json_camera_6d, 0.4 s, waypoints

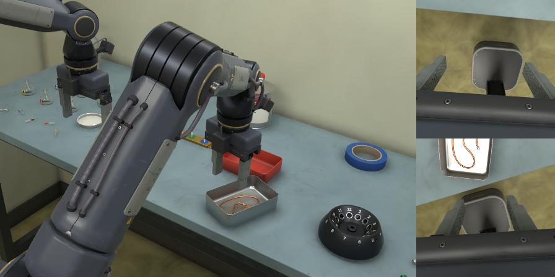R 44 78 1005, -5 86 51, 71 39 -59, 60. L -272 -43 1077, -5 86 51, 84 31 -44, 110. Camera 1576, 5 -86 -51
{"right": {"position": [0.044, 0.078, 1.005], "rotation": [0.707, -0.335, 0.623, 0.705, 0.393, -0.590], "gripper": 0.060}, "left": {"position": [-0.272, -0.043, 1.077], "rotation": [0.539, -0.407, 0.737, 0.841, 0.311, -0.443], "gripper": 0.110}}

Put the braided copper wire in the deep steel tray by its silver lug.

{"done": true}
